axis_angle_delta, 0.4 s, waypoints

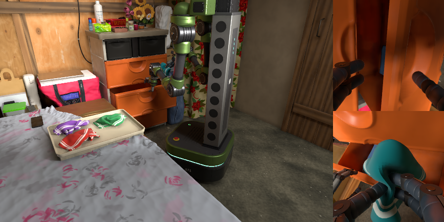R 443 -264 707, 71 19 -68, -4 -95 -31, 2, tips 0 -9 143, 12 8 148, -12 11 146. L 528 -77 566, 68 -39 -62, -54 31 -79, 68, tips 0 43 146, 12 -42 146, -12 -42 147. Base. Camera -500 1521 1192, 43 -80 -41, -88 -47 0

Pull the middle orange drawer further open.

right position: 0.0 0.0 0.0; rotation: 0.67 0.09 -0.74 0.1; gripper: 0.0; thumb: 0.0 2.3 -1.4; index: 0.0 -2.4 -1.3; middle: 0.0 -1.9 -0.9
left position: 1.9 -1.1 -2.9; rotation: 0.48 0.87 0.00 10.2; gripper: 6.8; thumb: 0.0 0.0 0.0; index: 0.0 0.0 0.0
base: 0.0 0.0 -0.1
